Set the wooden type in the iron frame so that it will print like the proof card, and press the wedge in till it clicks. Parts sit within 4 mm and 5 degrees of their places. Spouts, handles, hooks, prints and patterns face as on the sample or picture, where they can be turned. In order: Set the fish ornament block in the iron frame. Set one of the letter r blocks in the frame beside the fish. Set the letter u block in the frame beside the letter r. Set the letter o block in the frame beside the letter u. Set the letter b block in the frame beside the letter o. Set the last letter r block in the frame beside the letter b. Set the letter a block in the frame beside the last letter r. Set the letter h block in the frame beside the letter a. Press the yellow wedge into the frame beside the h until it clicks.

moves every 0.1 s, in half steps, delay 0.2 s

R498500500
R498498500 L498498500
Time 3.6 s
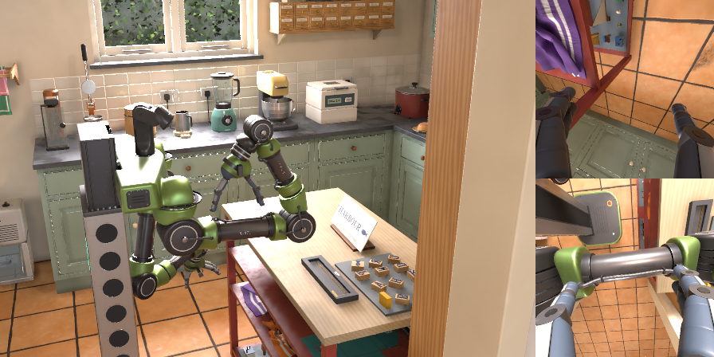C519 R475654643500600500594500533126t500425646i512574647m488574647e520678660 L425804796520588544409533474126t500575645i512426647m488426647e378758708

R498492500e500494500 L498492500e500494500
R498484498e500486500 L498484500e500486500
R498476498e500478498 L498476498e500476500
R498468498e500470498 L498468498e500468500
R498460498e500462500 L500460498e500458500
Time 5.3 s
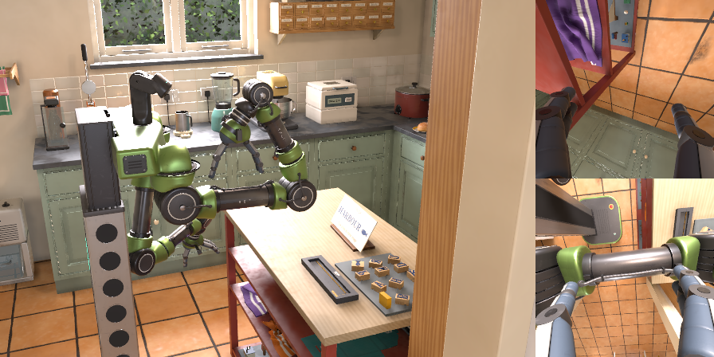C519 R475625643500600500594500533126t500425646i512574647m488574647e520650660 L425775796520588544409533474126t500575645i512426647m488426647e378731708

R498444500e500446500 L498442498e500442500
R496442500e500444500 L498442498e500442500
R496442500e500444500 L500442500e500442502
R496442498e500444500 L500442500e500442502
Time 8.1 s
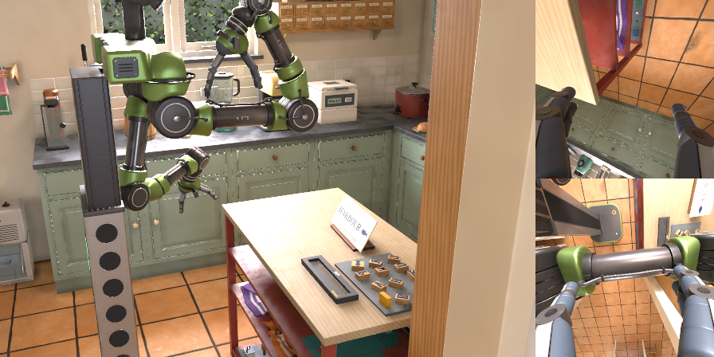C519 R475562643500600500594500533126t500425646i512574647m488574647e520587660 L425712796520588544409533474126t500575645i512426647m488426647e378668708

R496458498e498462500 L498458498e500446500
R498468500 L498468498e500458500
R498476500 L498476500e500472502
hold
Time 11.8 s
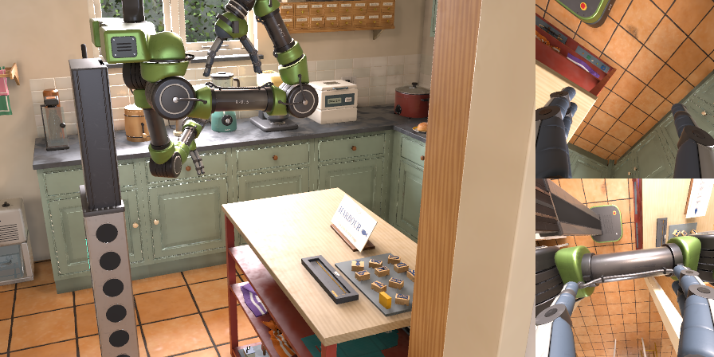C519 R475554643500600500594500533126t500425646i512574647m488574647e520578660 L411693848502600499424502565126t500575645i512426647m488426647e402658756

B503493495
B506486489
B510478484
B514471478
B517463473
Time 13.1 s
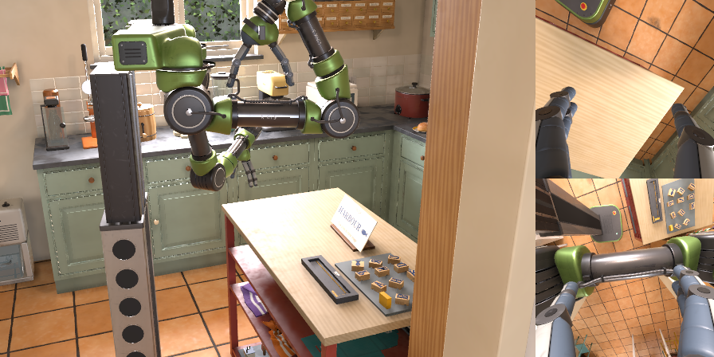C519 R496554587500600500599500511126t500425646i512574647m488574647e545578587 L482694801502600498441502581126t500575645i512426647m488426647e455658710

B528433451
B528434451
B527436453
B526439455
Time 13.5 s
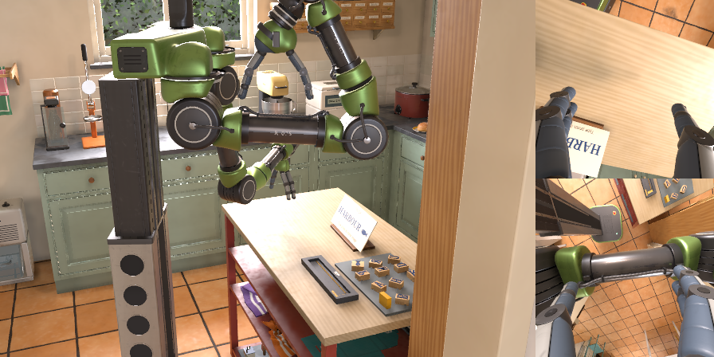C519 R504554545500600500600500494126t500425646i512574647m488574647e551578543 L525694758501600498455502589126t500575645i512426647m488426647e480658678

B524443458
B523447461
B520453465
B518459469
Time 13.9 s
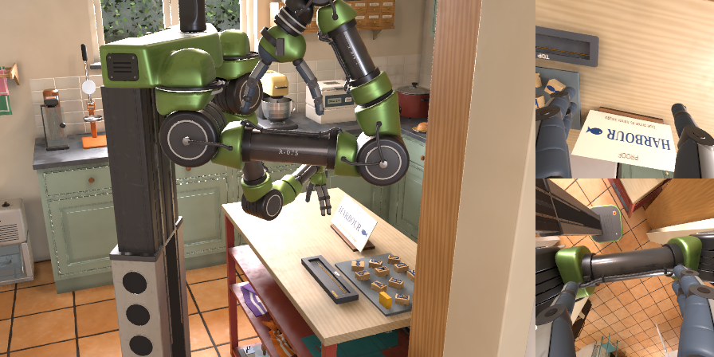C519 R505554515500600500599500483126t500425646i512574647m488574647e551578504 L550693725501600498465502594126t500575645i512426647m488426647e498658647

B515465473
B513471479
B510479484
B506487490
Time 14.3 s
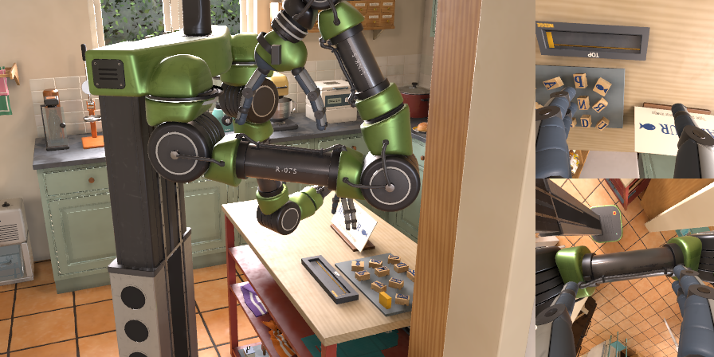C519 R503554492500600500597500474126t500425646i512574647m488574647e549578479 L566693697501600498474502597126t500575645i512426647m488426647e507658626

B503494495
B506498499
B516497501
B528493501
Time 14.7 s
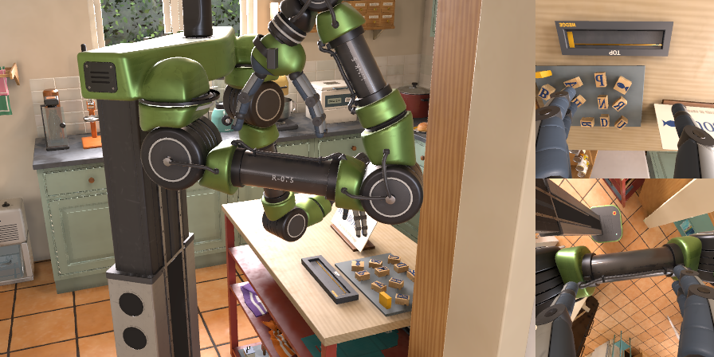C519 R502554485500600500596500472126t500425646i512574647m488574647e548578473 L571693689501600498476502597126t500575645i512426647m488426647e510658620

B538490500
B545488500
B549487500
B549487500
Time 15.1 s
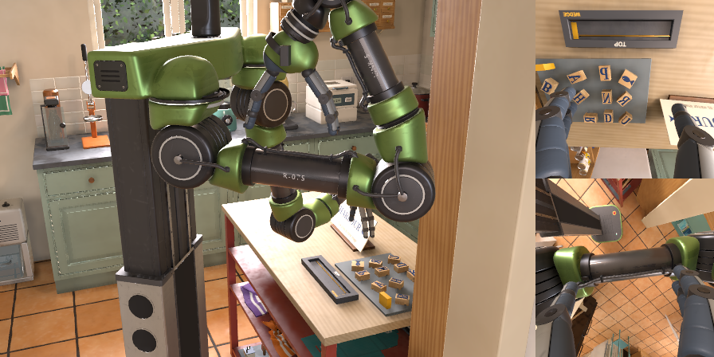C519 R512553481500600500596500472126t500425646i512574647m488574647e561578465 L581694684501600497476503597126t500575645i512426647m488426647e523658613

B545489500
B538491500
B529493500
B518496500
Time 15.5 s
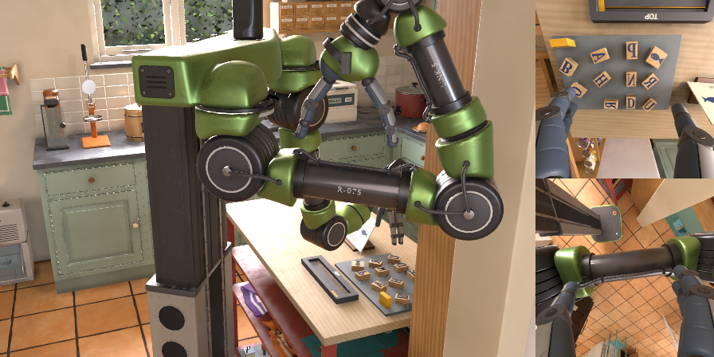C519 R534554468499600500596501472126t500425646i512574647m488574647e579578456 L602694671500600498476502597126t500575645i512426647m488426647e540658603

hold
L494496499500500500500
L494498502
hold
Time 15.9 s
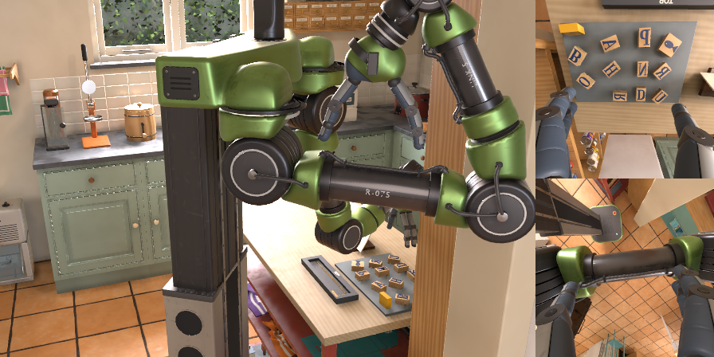C519 R538554466500600500596500472126t500425646i512574647m488574647e583577453 L606694669501600498476502597126t500575645i512426647m488426647e544658601

hold
hold
L502498496
hold
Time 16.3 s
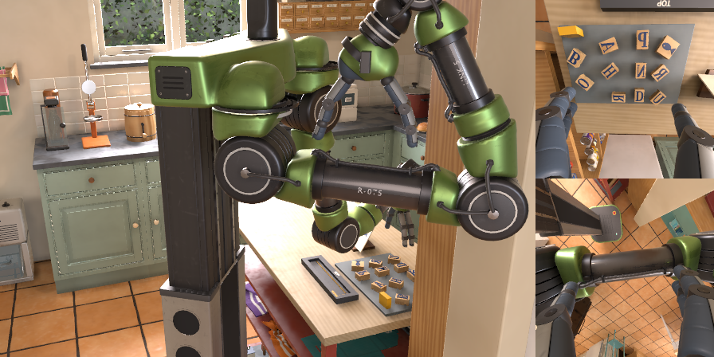C519 R536554467500600500596500472126t500425646i512574647m488574647e583578453 L605694670501600498476502597126t500575645i512426647m488426647e544658601

hold
hold
hold
hold
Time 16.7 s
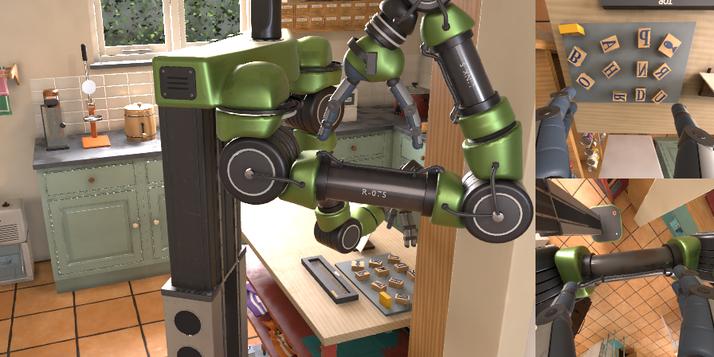C519 R537554466500600500596500472126t500425646i512574647m488574647e583578453 L605693670500600498476502597126t500575645i512426647m488426647e544658601

hold
E504500
E522500
E552500
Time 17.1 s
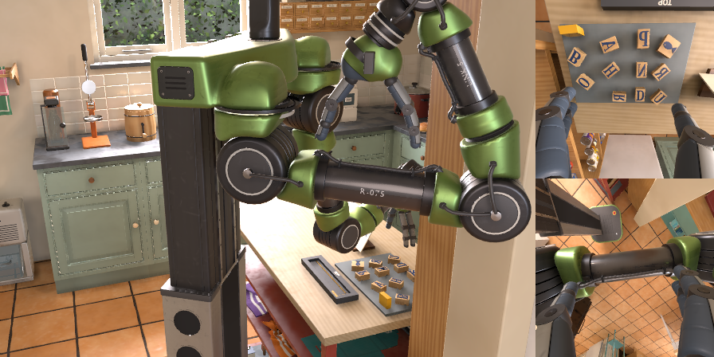C519 R537554466500600500596500472126t500425646i512574647m488574647e583578453 L605694670500600498476502597126t500575645i512426647m488426647e544658601

E587500
E616500
E632500
E632500
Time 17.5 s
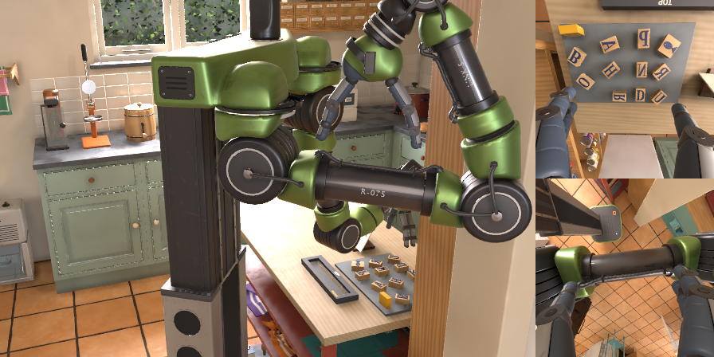C519 R537554466500600500596500472126t500425646i512574647m488574647e583578453 L605693670500600498476502597126t500575645i512426647m488426647e544658601

E617500
E587500
E551500
hold
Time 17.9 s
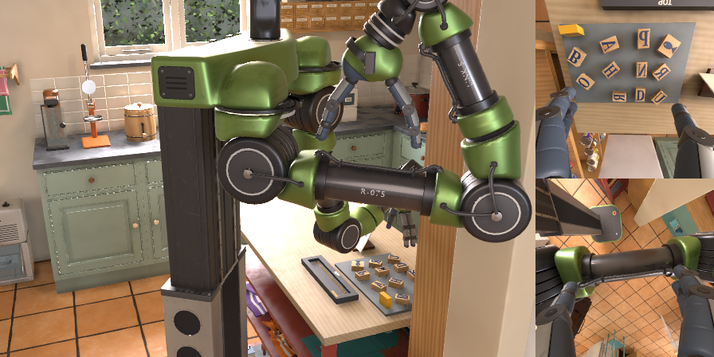C519 R537554466500600500596500472126t500425646i512574647m488574647e583578453 L605694670500600498476502597126t500575645i512426647m488426647e544658601

hold
hold
hold
hold
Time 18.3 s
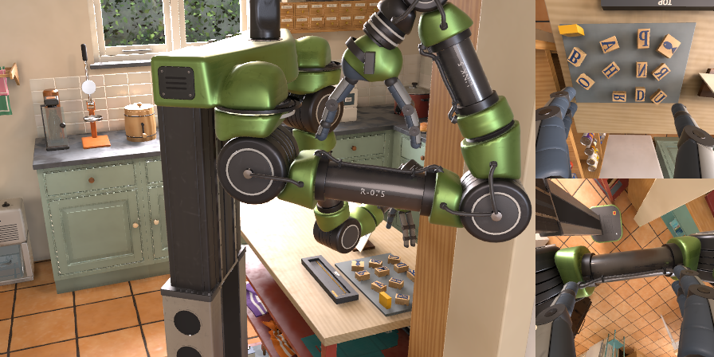C519 R537554466500600500596500472126t500425646i512574647m488574647e583578453 L605694670500600498476502597126t500575645i512426647m488426647e544658601

hold
L496498499501496498500t500494500i500506500m500506500
L494500500503490497500t500488500i500512500m500512500
L489504503504474495500t500488500i500512500m500512500
L484506505507454492500t500489500i500511500m500511500
L479512508508428488500t500489500i500511500m500511500
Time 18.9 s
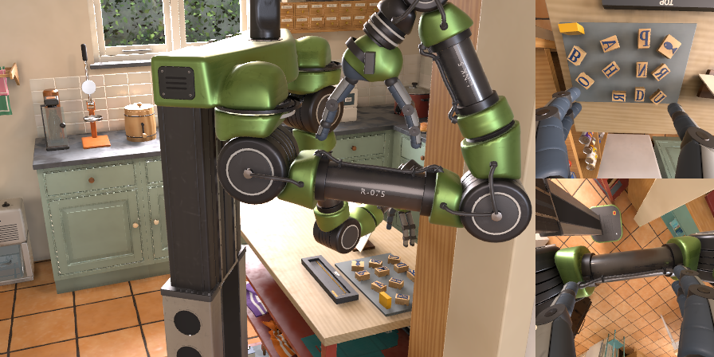C519 R537554466500600500596500472126t500425646i512574647m488574647e583578453 L605694670502600499472502596111t500565646i512437647m488437647e544658601

L474516511510408482500t500489500i500511500m500511500
L471518512512392474500t500489500i500511500m500511500
L468518515514386469500t500489500i500511500m500511500
L466520515514384462500t500489500i500511500m500511500
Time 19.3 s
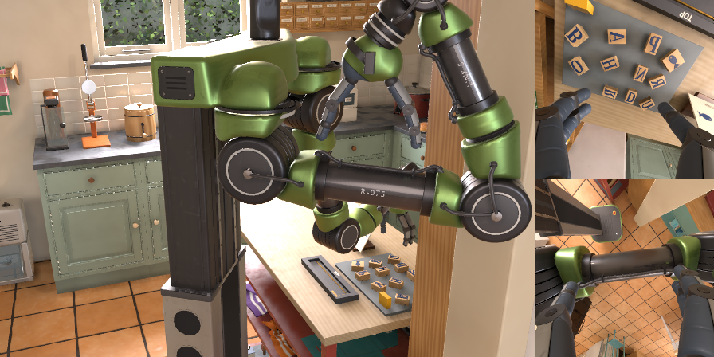C519 R537554466500600500596500472126t500425646i512574647m488574647e583578453 L602696671510599506434502575086t500552646i512449647m488449647e543658601

L466522515513382458500t500489500i500511500m500511500
L464524514508384452500t500489500i500511500m500511500
L464526514505384449500t500492499i500506499m500506499
L466526515499386448500t500498500i500502500m500502500
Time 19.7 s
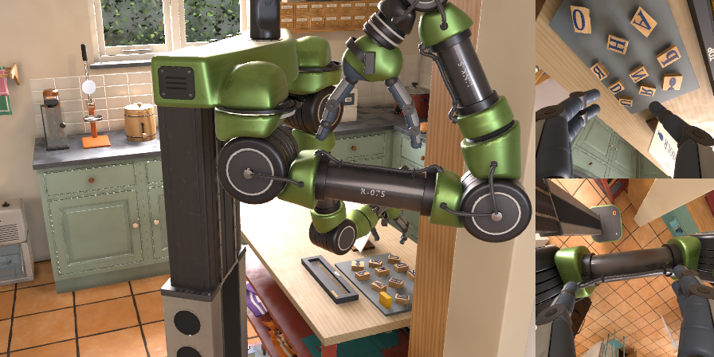C519 R537554466500600500596500472126t500425646i512574647m488574647e583578453 L598700674522595523404517524061t500539646i512461647m488461647e540659599

L466526515495388446500t500493498i500506499m500506499
L466526515489390448500t500483496i500514498m500514498
L466526515482392450500t500495500i500504500m500504500
L468526517472392454500t500505502i500497501m500497501
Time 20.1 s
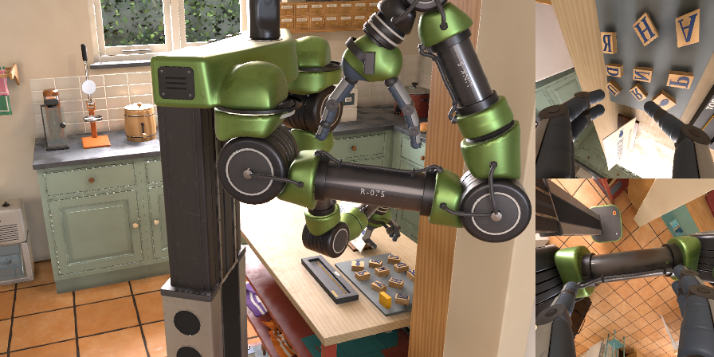C519 R537554466500600500596500472126t500425646i512574647m488574647e583578453 L593704677530587538416543467044t500530644i512469646m488469646e535660597

L469526518467392458500t500510502i500493501m500493501
L469524518461392465500
L469524518455392470500
L469524518451390477500
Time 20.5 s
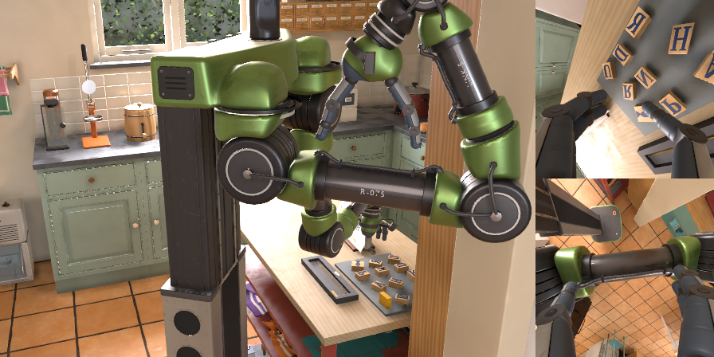C519 R537554466500600500596500472126t500425646i512574647m488574647e583578453 L589708680527587541460549422050t500534645i512467647m488467647e533660599

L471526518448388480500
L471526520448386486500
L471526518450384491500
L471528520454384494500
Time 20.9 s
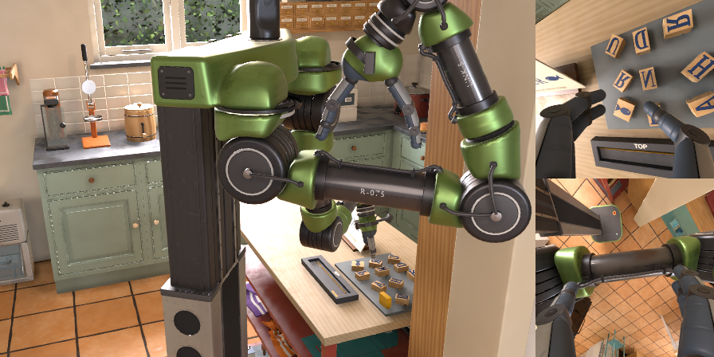C519 R537554466500600500596500472126t500425646i512574647m488574647e583578453 L584713683516594530518527406052t500535645i512466647m488466647e534659605

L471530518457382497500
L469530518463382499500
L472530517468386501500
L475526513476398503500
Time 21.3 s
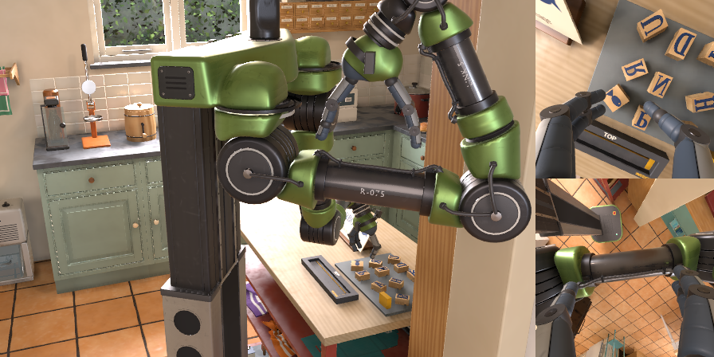C519 R537554466500600500596500472126t500425646i512574647m488574647e583578453 L580718686504599513572506431052t500535645i512466647m488466647e533658610

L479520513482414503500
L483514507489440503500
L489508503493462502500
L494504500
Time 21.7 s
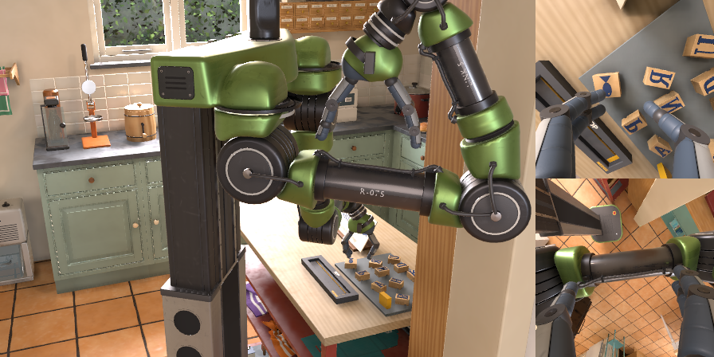C519 R537554466500600500596500472126t500425646i512574647m488574647e583578453 L576722688499600502596502473052t500535645i512466647m488466647e532658610

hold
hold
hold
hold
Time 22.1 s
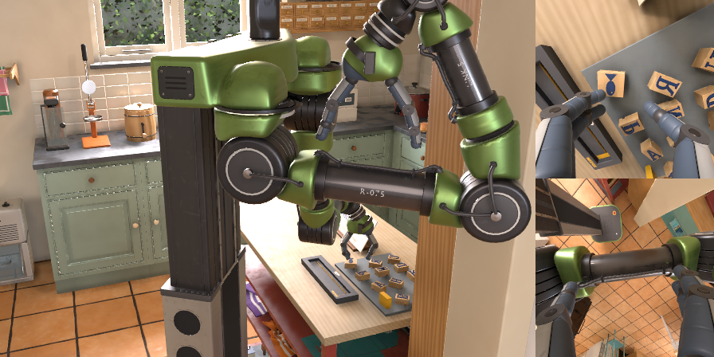C519 R537554466500600500596500472126t500425646i512574647m488574647e583578453 L576722688498600500598502481052t500535645i512466647m488466647e532658610

L493498504
L489498509500498500500
L477498520
L470498529500496500500
L470498531
L476498524
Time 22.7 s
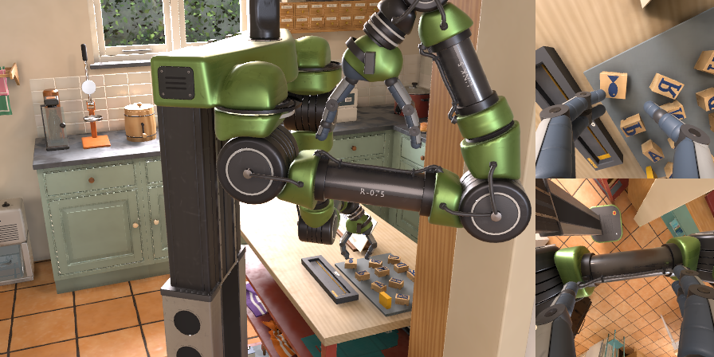C519 R537554466500600500596500472126t500425646i512574647m488574647e583578453 L574722690498600500598502482052t500535645i512466647m488466647e532658612

hold
hold
L496498501
hold
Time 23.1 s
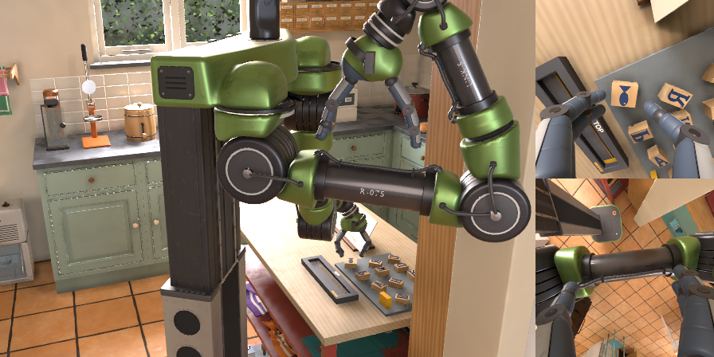C519 R537554467500600500596500472126t500425646i512574647m488574647e583578453 L571722693498600500599502483052t500535645i512466647m488466647e531657614

hold
hold
L498506499501500498500
L496514499
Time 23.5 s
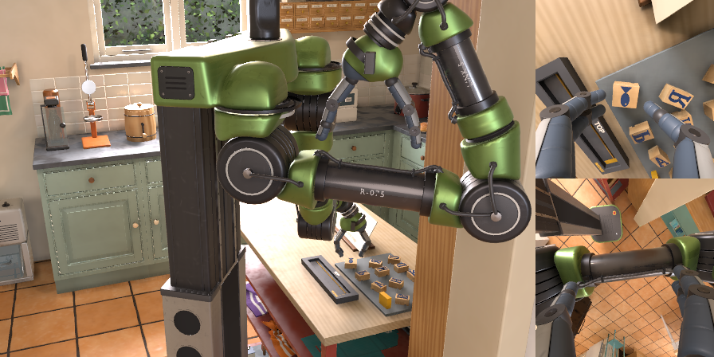C519 R537554466500600500596500472126t500425646i512574647m488574647e583578453 L571722694498600500599502483052t500535645i512466647m488466647e531657614

L496524499
L496530499t500496500i500504500m500504500
L498528499t500495500i500505500m500505500
L498524499
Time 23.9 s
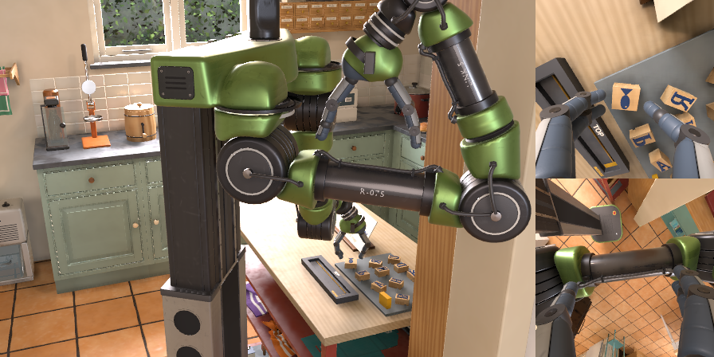C519 R537554466500600500596500472126t500425646i512574647m488574647e583578453 L570726694498600500599502483049t500533645i512467647m488467647e531657614

Lt500495500i500505500m500505500
L498508499t500499500i500501500m500501500
Lt500491498i500507499m500507499
Lt500482495i500513497m500513497
